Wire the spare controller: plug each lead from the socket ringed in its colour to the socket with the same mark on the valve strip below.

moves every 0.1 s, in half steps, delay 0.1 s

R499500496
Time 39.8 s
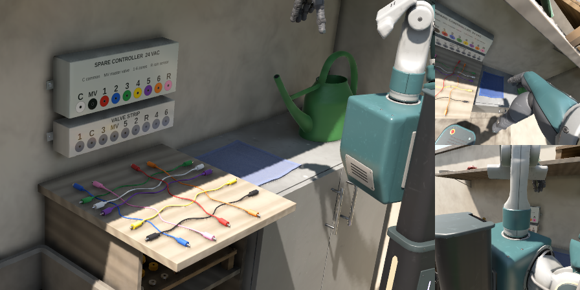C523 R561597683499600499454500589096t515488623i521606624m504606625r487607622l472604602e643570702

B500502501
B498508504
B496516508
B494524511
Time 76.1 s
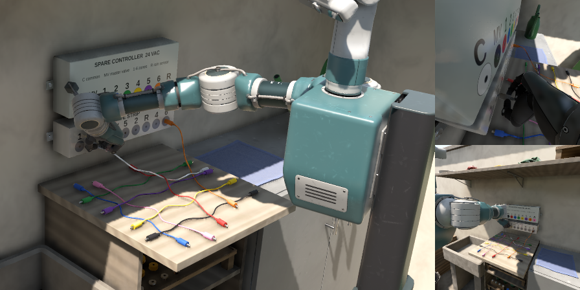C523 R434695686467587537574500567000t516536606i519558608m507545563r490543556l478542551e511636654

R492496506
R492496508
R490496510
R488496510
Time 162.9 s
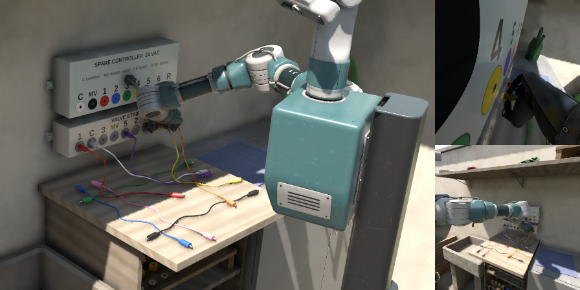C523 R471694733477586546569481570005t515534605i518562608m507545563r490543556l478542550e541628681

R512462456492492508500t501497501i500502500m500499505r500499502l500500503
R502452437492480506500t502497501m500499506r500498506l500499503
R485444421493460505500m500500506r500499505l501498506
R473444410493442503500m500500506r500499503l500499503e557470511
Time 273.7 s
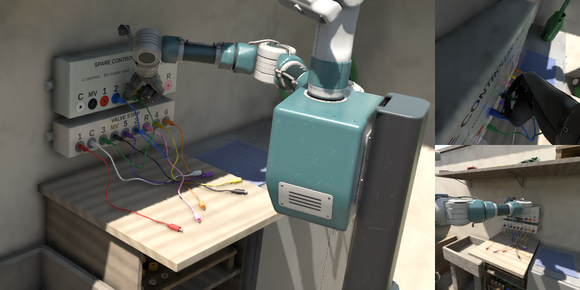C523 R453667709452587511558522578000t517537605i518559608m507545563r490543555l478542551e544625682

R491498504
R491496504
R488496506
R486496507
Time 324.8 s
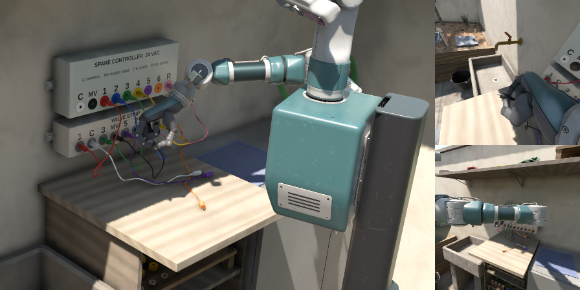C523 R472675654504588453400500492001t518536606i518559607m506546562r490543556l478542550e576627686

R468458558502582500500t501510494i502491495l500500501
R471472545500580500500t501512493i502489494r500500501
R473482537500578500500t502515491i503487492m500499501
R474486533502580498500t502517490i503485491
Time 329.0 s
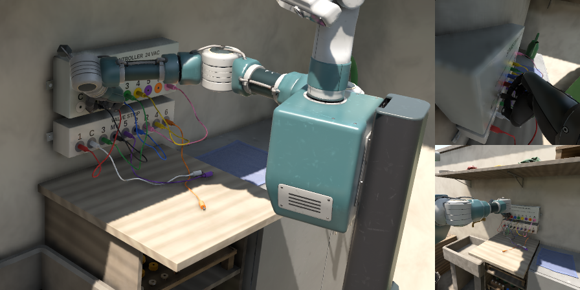C523 R433667687474587541567486573000t517537606i518559607m506545563r490544555l478542551e510625661

R488500506
R488500508
R490498506
R490498506
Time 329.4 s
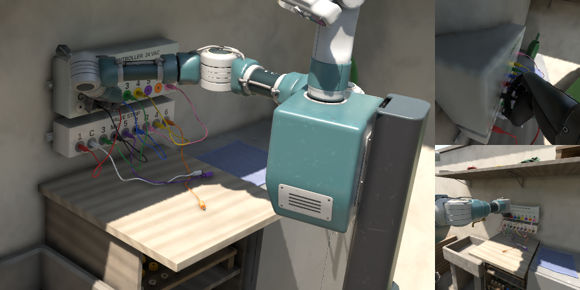C523 R432667688474587541567486573000t517537605i518559607m506545563r490544555l478542551e509625660

hold
hold
R493498505t503515491i503485491
R495498503t501505497i501494497
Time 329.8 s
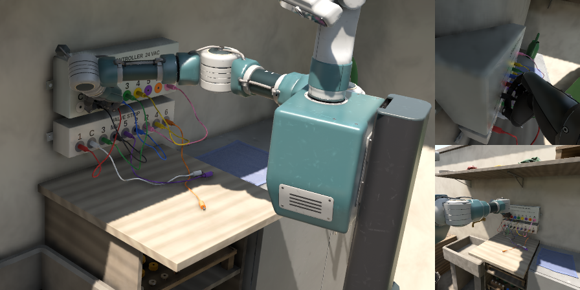C523 R432667688474587541567486573000t516537605i518559607m506545563r490544555l478542551e509625660

Rt500499500i500500501
R498500500t501499500i500501500
R501500496t501498500i500502500
R508496490498500500500t501497501i500502499
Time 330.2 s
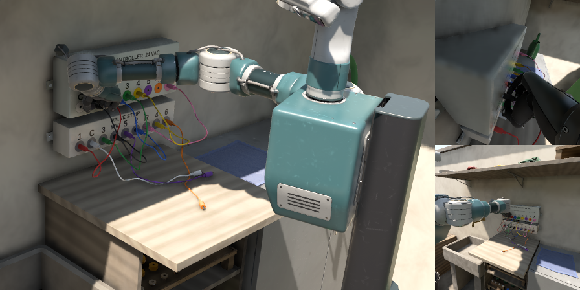C523 R431667688473587541567486573003t516535605i518561608m506545563r490544555l478542551e509625660

R518488484495500503500t500496500i500503500
R530480478493496505500t500498500
R549472474489482504500t500498500i499502500m500499503r500499502l500499501e558484552
R570468471485468501500t501498501m500500506r500498506l501498505e585478566
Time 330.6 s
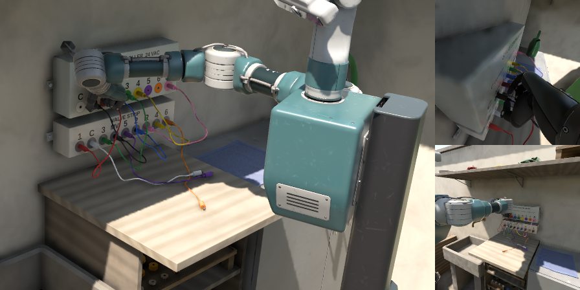C523 R435665685470588537565491575008t516532605i518564607m506545563r490544555l478542551e513625664

R593470472482454496500t501497501m500500506r500498504l501499503e612480575
R609480473482444488500m500500506r500498506l501499505
R615498481484444482500m500499505r500499505l500500503
R615520489487450477500m500500502r500499505l500500502
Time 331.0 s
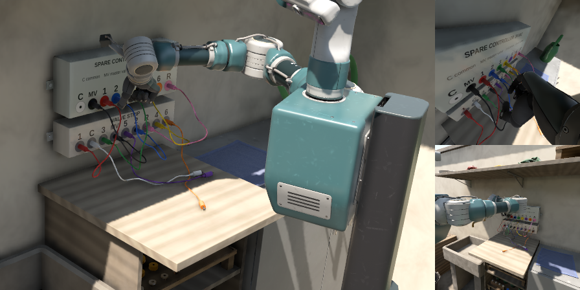C523 R455659679465593515535498593010t517529606i518565607m506544571r490541562l478540556e536621679

R614540495492458474500m500500502r500500502l500500502
R613548499494462472500m500500502r500500501e613508517
R613550501496464470500e610506512
R612552503498464471500l500499501e608508502
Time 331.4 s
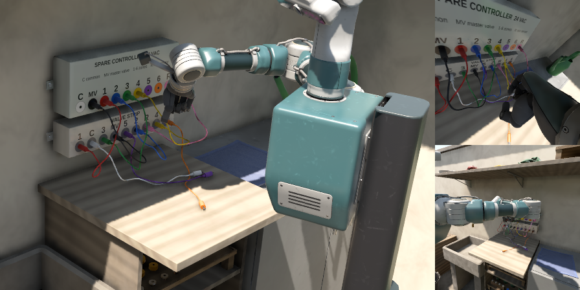C523 R480668679481598501505500600010t517529606i518565607m506543574r490540565l478540559e561622686

R602560513500466471500e603506499
R591566525504468472500l501499501e594508491
R578576536504470474500
R571584547506470475500
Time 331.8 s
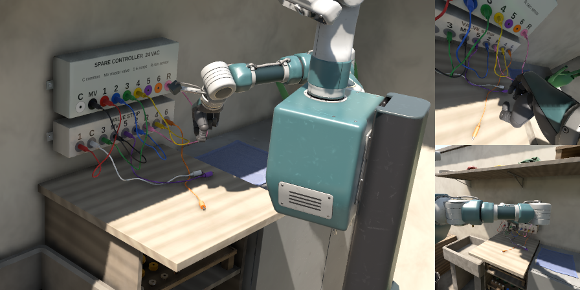C523 R502682683502600500480500598010t517529606i518565607m506543574r490540566l479539560e583624685

R566586554507472477500
R560584552509474479500
R540574550508478483500
R518562549505482489500
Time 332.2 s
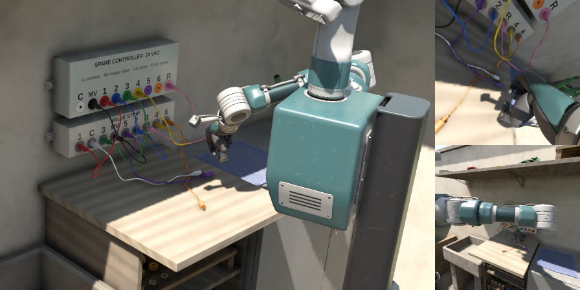C523 R516700695518598507461500592010t517529606i518565607m506543574r490540566l479539560e595626683

R495548548503488495500
R479538549502492498500
R471532545
R473528539502496500500
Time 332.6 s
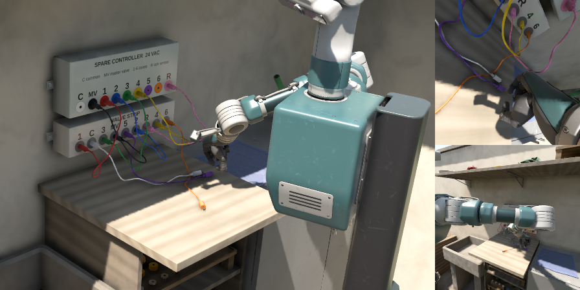C523 R514711707522597511453501588010t517529606i518565607m506543574r490540566l479539560e593628683

R480518526
R489510514
R497502505
hold
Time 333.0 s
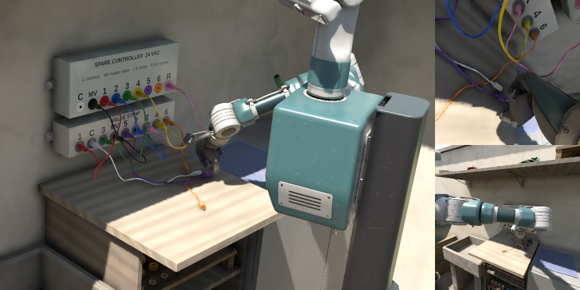C523 R510715712521597511452500588010t517529606i518565607m506543574r490540566l479539560e588630684

R500498498
hold
R500500498500498500500
R502508498
R504516501500498500500
R502522500500498500500
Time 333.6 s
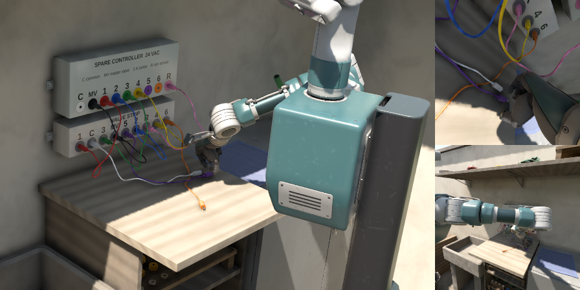C523 R510715712521597512451500587010t517529606i518565607m506543574r490540566l479539560e587630684

R500524498t500502500i500498500
R501520496t500502499l500500499
R500512498t500501500l500500499
Rt500501500i500499500e491496502
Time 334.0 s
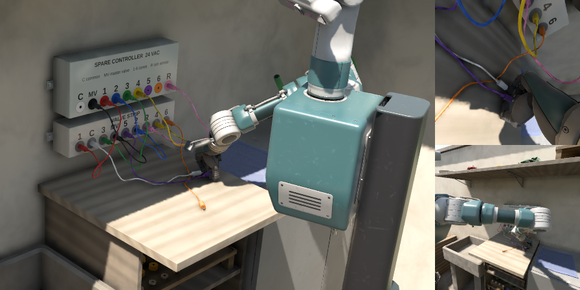C523 R510720713521597512450500587008t517530606i518564607m506543574r490540566l479539560e586631685

R501504496t501503499i501497500m500500498r500500498l500500498
Rt501506498i501495499m500500497r500500497l501500497
Rm500500497r500500497
Rt500504499i500496499m500500497r500500497l501501497
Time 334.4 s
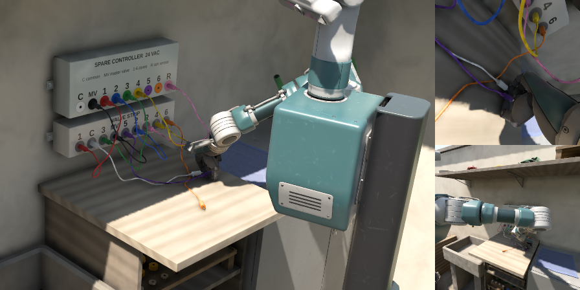C523 R510721713521597512450500587004t518533605i518561606m506543572r490540564l479539557e585630685

Rm500500497r500500497
Ri501496499m500500497r500500497l500500498
R501504494t500503499m500500497r500500497l500500498
Ri501495499m500500497l500500498
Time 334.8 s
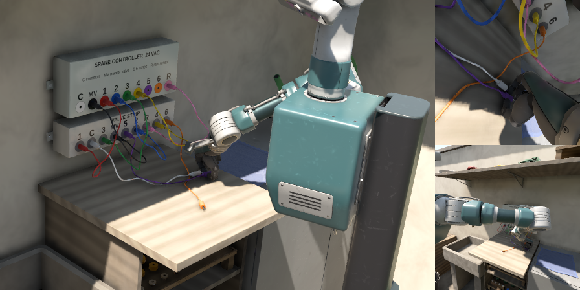C523 R510721713521597512450500587002t518535605i518561606m506543568r491540560l479540554e585630685

Rm500500497r499501498l500501498
Rm500500497
Rt500503499m500501498r500501499l500501499
Rt501505498i501494498r500501499l500501499
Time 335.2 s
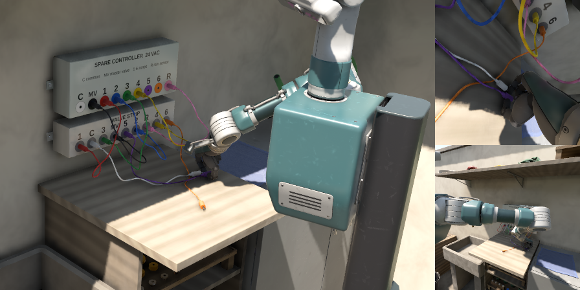C523 R510721713521597512450499587002t518536605i518560606m506543564r490541558l479541552e585630685

R504498493t501508497i501491497m500501499
R509490488t501508496r500501499
R520478476500510500500i502490496r500501499
R531464464500524500500t500505498i501493497
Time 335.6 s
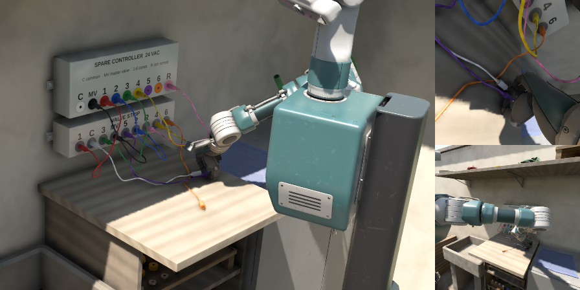C523 R511720712521597512450500587001t518536605i518560607m506545563r490542557l478541551e586630685

R541464446500542500500t500502500i501496498r499501499
R546470431500558498500t500504499i501495497
R543478419500566498500t500505498i501494497
R534484411498570498500t500507497i501493496
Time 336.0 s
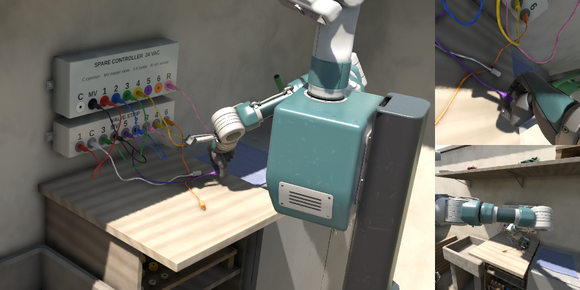C523 R519714702523597506477500597002t518535606i518559607m506545563r490543556l478542551e589629684

R527492408498572498500t500508496i501492495
R521500406500570498500t501509496i502491495e445516506
R512512410500568498500e438518504
R502524418498562498500t501509496i502490495
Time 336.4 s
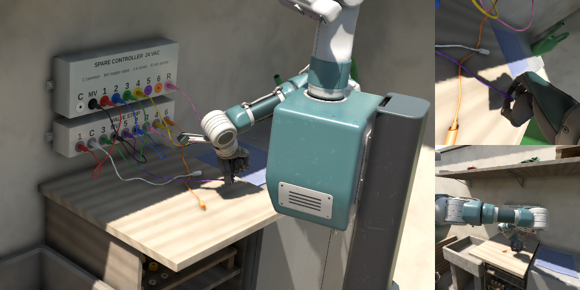C523 R525712682522597494527500596001t518536605i518559607m506545563r490543556l478542551e580632685

R499530442498544498500i502489494
R500532465498524498500t500507497i501492496
R500526484500510500500t500502499i500497499
R500518492t500499500i500501500
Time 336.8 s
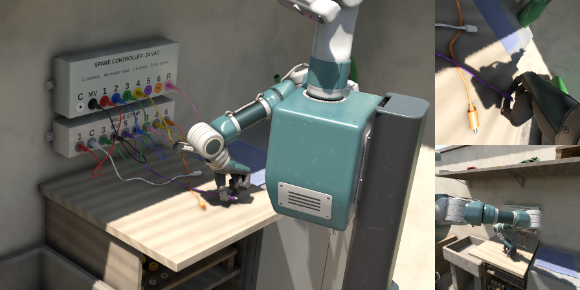C523 R525718670520597486557500582001t518536605i518559608m506545563r490543556l478542551e570637685

Rt500499500i500502500
R500500498t500498500
R500494498t500498500i500502499
R500488498t500497500i500503500
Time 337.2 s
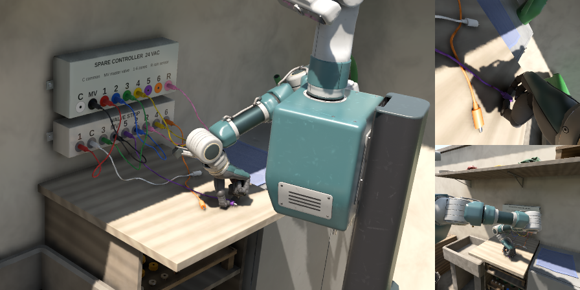C523 R525720669520597486558500581004t518534606i518561608m506545563r490543556l478542551e569638685

R500474498t500497500m500499503r500499502l500499501
R500462498t500497500m500499506r500498506l501497503
R502464498m500500506l501498505
R503474497i499501500m500500506r500500502
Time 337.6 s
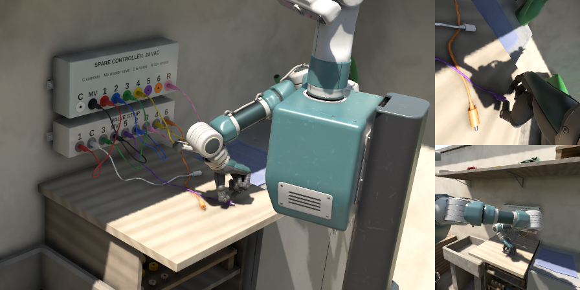C523 R525715669519597486558500581008t518531606i518564608m506544566r490541558l478540552e570637685

R500486498t499499501m500500505r500500504l500500502
Rm500500504r500499505l500501503
Rl500500504
Rt500499500r500500502l500500502
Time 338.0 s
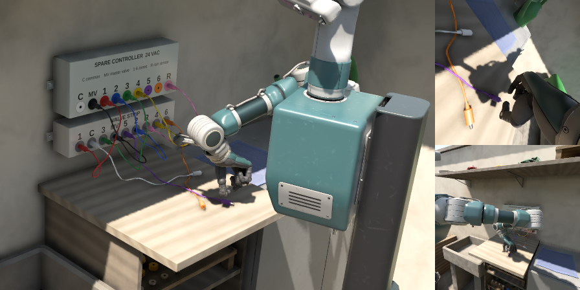C523 R525712669519597486558500581010t517529606i517565608m506544573r490540564l478539557e571635685

R499498496m500500501l501500501
R492496492502492502500
R478494489503480507500
R455490480505458513500
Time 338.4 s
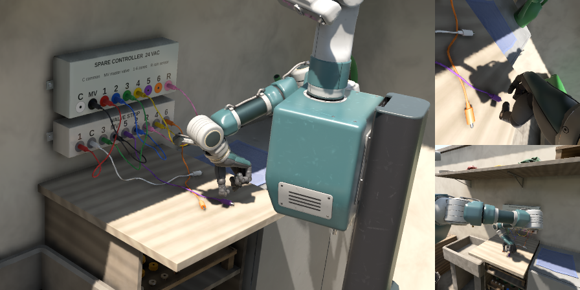C523 R524712669519597487556500583011t517529606i517565608m506544574r490540566l479539559e570636685

R433484471508436520500
R420482465508420526500e482490500
R418484465504412530500
R421488468498408528500
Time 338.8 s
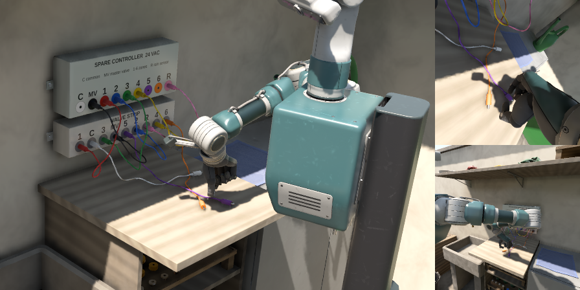C523 R510709664509600498517501599011t517529606i517565608m506544574r490540566l479539559e566635685

R428492474494406527500
R435496477490406524500
R443496479486406524500e574476498
R460498487483406521500e579470495
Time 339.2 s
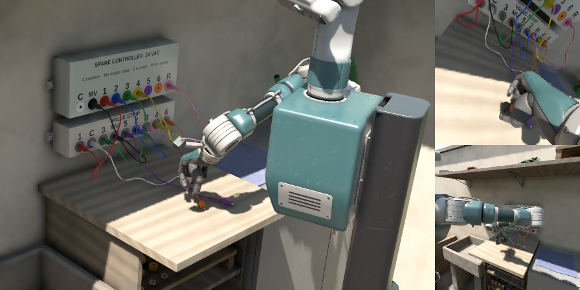C523 R494707659493600494450501587011t517529606i517565608m506544574r490540566l479539559e574633686

R479498495480410518500e572474492
R496498501483430513500e551480493
R501496504488452510500
R503496503488462506500
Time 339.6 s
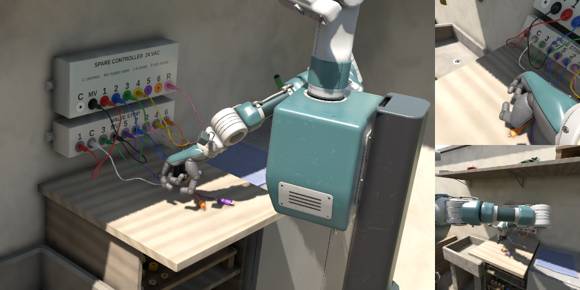C523 R488707656491597477408502540011t517529606i517565608m506544574r490540566l479539559e587627685

R503498503489464504500
R503500503491466504500
R509500506493466503500
R515502507494464501500
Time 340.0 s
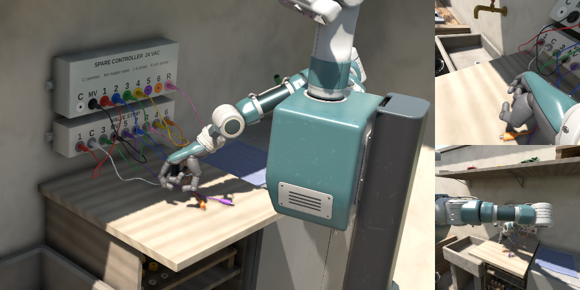C523 R489707657496595467401501514011t517529606i517565608m506544574r490540566l479539559e588626685

R517500508494462501500e500512498
R517500506492462500500e500520498
R520500504492462500500e492518500
R534504514492448498500e485520501
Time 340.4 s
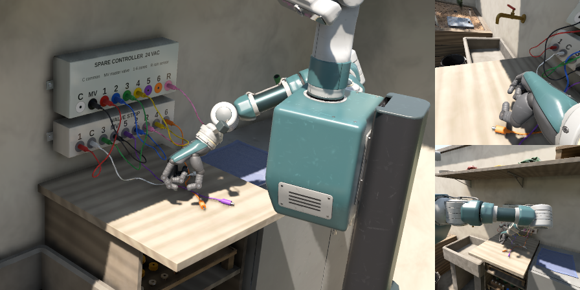C523 R492707659506593463401501487011t517529606i517565608m506544574r490540566l479539559e588628684

R555508529491424496500
R568514536489412495500
R568516536491416496500
R561520530497428497500
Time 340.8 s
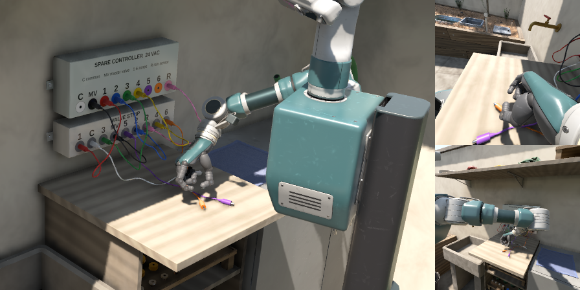C523 R504709665526590464419500442011t517529606i517565608m506544574r490540566l479539559e582632685

R550524524500440498500
R535522516500456498500
R522514511500472498500
R513506505500486498500
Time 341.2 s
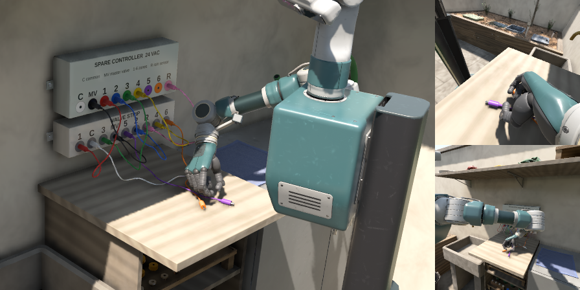C523 R514714671540589477451499413011t517529606i517565608m506544574r490540566l479539559e574636685

R506502499
hold
hold
R505502495502500500500e498494502
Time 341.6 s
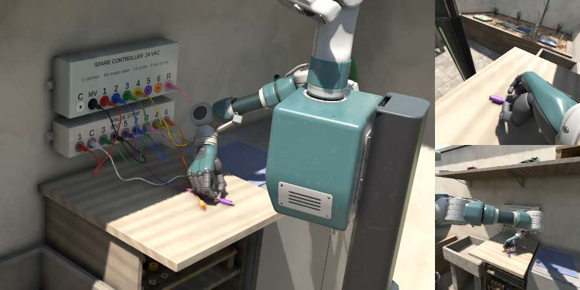C523 R516715672542588479457499410011t517529606i517565608m506544574r490540566l479539559e573637685

R512508492502498500500
R520514492
R525518491500498498500
R518520494
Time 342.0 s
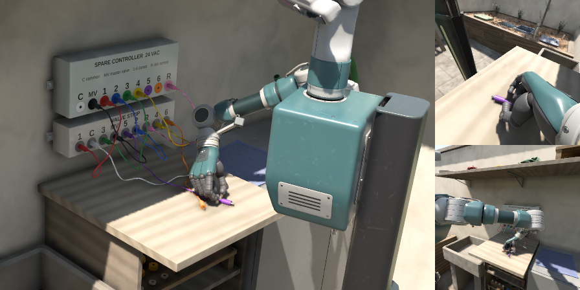C523 R518717671542588480458500409011t517529606i517565608m506544574r490540566l479539559e574636685

R510520494t500502500i500498500
R503516497502500500500t500502499i500497499r500500499
R500510498t500502500i500498500r501500500
Ri500498499
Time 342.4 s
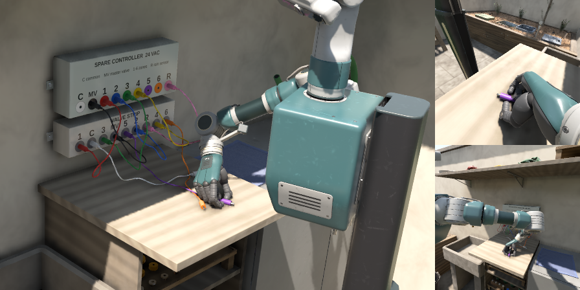C523 R521721671543588481458501409009t518530606i518564608m506544574r490540566l479539559e574637685

Rt500503499i500497499m500500498r500500498l500500498
Rt500506498i501495498m500500497r499500497
Ri501495499m500500497l500500497
Rt500504499m500500497r500500497
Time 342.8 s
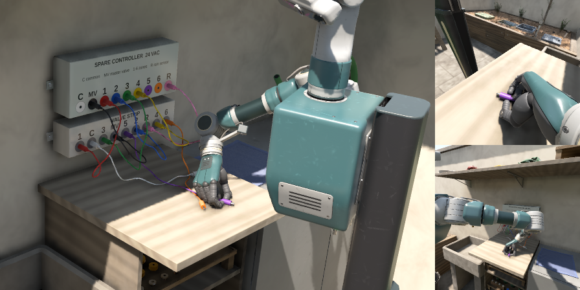C523 R520721671543588481458501409004t518533605i518561606m506544572r490540564l479540558e574637685

R503504497i500497500m500500497r500500497l501501498
Rt499504500i500496500m500500497r500500497l501501498
Rm500500497r500500497l500501498
Rt500505499m500500497l500500498
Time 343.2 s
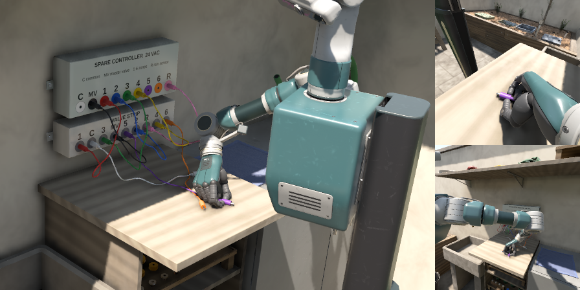C523 R520721671543588481458501409002t518535605i519559606m506544568r490540561l479540555e574637685

Ri501496499m500500497r500501497l500500498
hold
R502502498t500510496i501491496m500501498l500501499
R500496498t501516492i503486493m500501499r500502499
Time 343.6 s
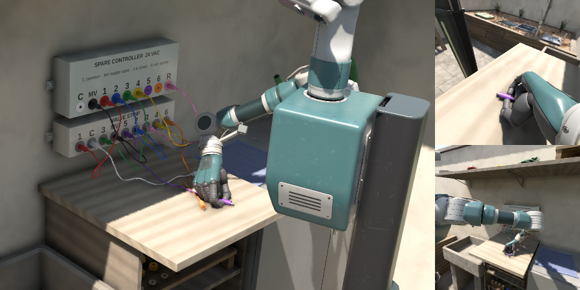C523 R520721671543588481458501409001t519535605i519559606m507544565r490541558l479541552e574637685

R496478499500502500500t501518490i503484491
R488454497500508500500t501516491i503484491m500500499l500500499
R483430494500516500500t501512494i502488494m500501498r499501499l500501499
R476412488500524500500t501507496i501492496r499501498
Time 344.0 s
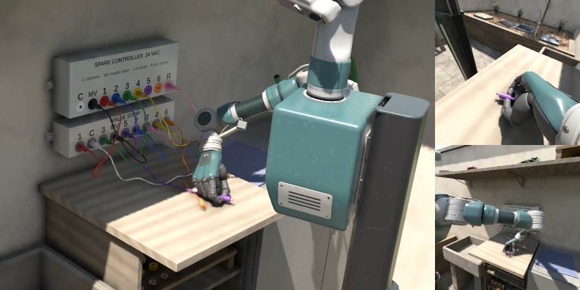C523 R519717671542588480456501410000t518536605i519558607m506545564r490542557l478541552e575636685

R468402489500532500500
R455404490500540500500t501508496
R444410494500546500500m500500501e518474500
R435414496500550500500
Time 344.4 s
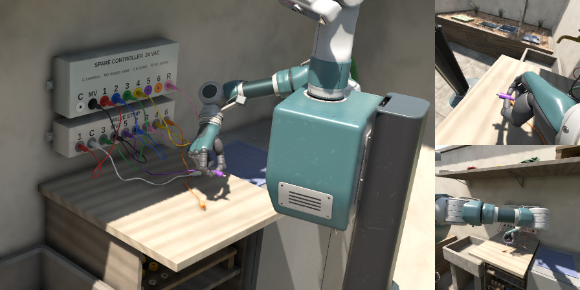C523 R512697669537588471437501422002t518535606i518558607m506546562r490543555l478542551e582630685

R433418499500556500500
R432424503500562500500
R433428507500572500500r500500501
R436434512500582500500t501509495i502491495
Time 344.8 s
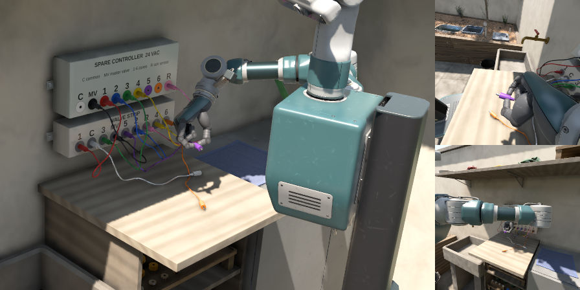C523 R497680669522588459411501454002t518535606i519558607m506546563r490543555l478542551e586626685

R443442516500588500500t501511494i502489494
R450452520500584500500t502513493i502488493
R457460519500580500500t502516491i503485491
R466470523500578500500t502518490i503484490
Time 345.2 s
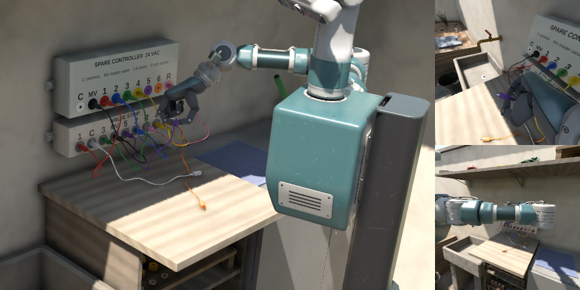C523 R483667673495588454401501513002t518535606i518558607m506546563r490543556l478543551e592624684

R475476529500578500500t503518489i504483489
R481482537500580500500
R486486544502586500500t502518489
R489488551500590500500
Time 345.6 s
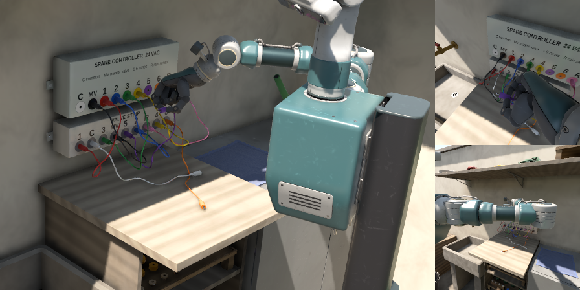C523 R476662680471588463424502565001t518536606i518558607m506546563r490543556l478543551e593623683

R488492563497594497500
R489498575493598496500
R494508591484600496500
R498518600478598499500
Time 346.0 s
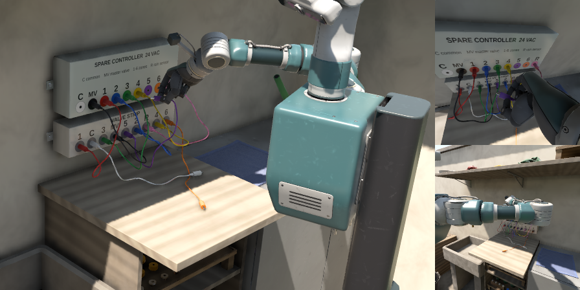C523 R473660694454588487482505598001t518536606i518558607m506546563r490543556l478543551e583623685

R498522598477590503500
R495522585481580504500
R489522559489564504500
R484518533496546501500
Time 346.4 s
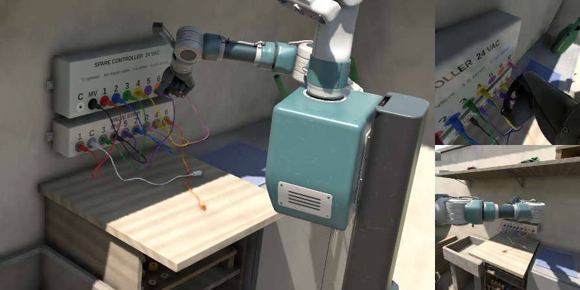C523 R472664716450586505545521587001t518536606i518558607m506546563r490543556l478543551e568625686

R486512515500530500500t502516491i504484490r500500499
R492506506500516500500t501512494i502488493m500500499
R500502502500508500500t501507497i502492496r500501499l500500499
R502500498
